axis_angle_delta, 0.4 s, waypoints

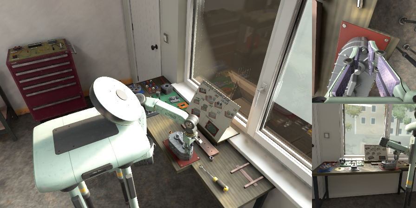R 560 31 101, 0 0 -100, -95 -33 0, 16. Base. Camera -6 -764 1209, 32 73 -60, 90 -43 -4

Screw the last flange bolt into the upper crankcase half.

position: -0.1 0.2 -0.1; rotation: 0.00 -0.01 1.00 54.9
base: 0.0 0.0 0.0
